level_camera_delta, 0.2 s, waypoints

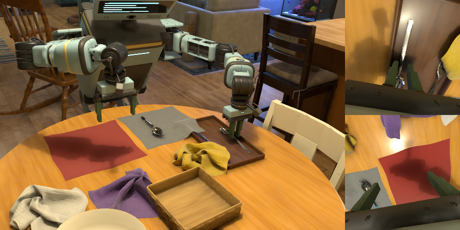R -164 546 1023, 0 100 0, -86 0 -51, 110. L 280 681 1155, -1 100 -1, -89 -1 -46, 20. Base. Camera 717, 2 47 88, 100 -5 0

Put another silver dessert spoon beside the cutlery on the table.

R500500500 L500512500 B500500500
